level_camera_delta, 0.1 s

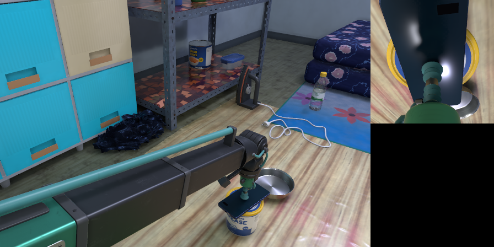R 182 642 650, 0 100 0, -73 0 68, 40. Camera 766, 0 51 86, 100 0 0

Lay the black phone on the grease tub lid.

R497460496500500500500
